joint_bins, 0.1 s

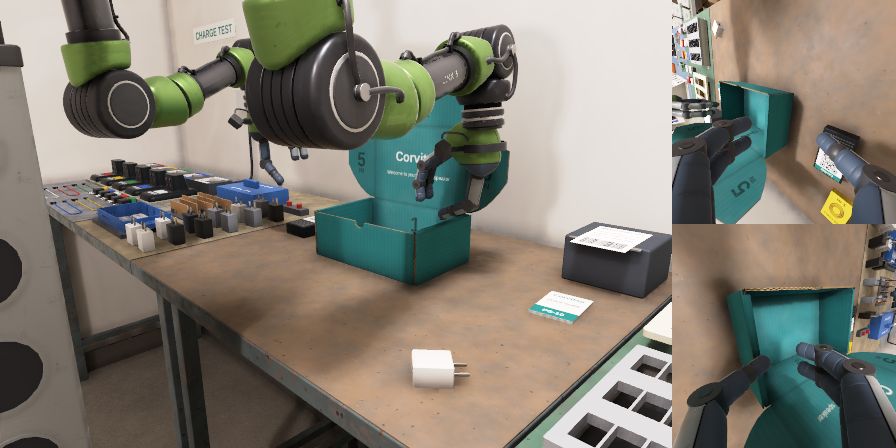R joints -7 6 98 -4 -104 -86, 497 -94 123, -1 58 -81, -4 81 58, 28, tips 0 -24 145, 12 21 147, -12 22 146. L joints 16 -2 113 0 -111 -102, 432 227 161, 3 -64 -77, -4 76 -64, 70, tips 0 44 145, 12 -43 146, -12 -43 147. Torso joints 747. Base. Camera -136 -575 299, 63 73 -26, 75 -66 -3

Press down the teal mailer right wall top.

128 128 125 129 131 127 57 128 128 128 128 128 128 128 128 128 128 128 128 128 128 128 143 128 128 128 128 128 128 128 128 128 128 128 128 128
